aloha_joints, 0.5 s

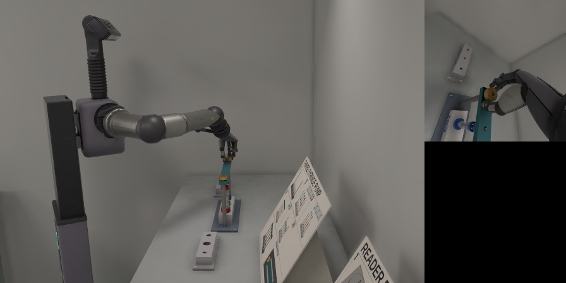R joints 108 83 73 114 -88 -53 0, 470 -250 188, -2 -1 -100, 85 52 -2, 30, tips 12 18 104, 20 61 105, 5 61 105, -8 33 55. Torso joints 805. Base. Camera -210 -1712 604, 38 90 -21, 92 -40 -4
[1.879, 1.447, 1.268, 1.991, -1.529, -0.931, -0.008, 0.38, 0.012, 0.018, 0.104, 0.020, 0.061, 0.105, 0.005, 0.061, 0.105, -0.008, 0.033, 0.055, 0.805, 0.000, 0.000, 0.000]

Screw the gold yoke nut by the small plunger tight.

[1.707, 1.123, 1.405, 1.430, -0.862, -1.479, -1.499, 0.38, 0.012, 0.017, 0.105, 0.020, 0.060, 0.105, 0.005, 0.060, 0.105, -0.008, 0.033, 0.055, 0.805, 0.000, 0.000, 0.000]
